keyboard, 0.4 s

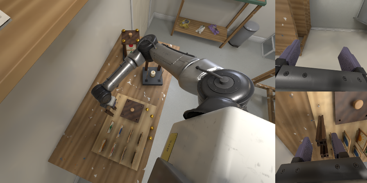R -179 678 187, 0 100 0, 94 0 -34, 48. L -346 574 -460, 0 100 0, -46 0 -89, 94. Base. Head -62 68. Camera 862, 0 93 37, 100 0 0

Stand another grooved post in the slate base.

R> f21
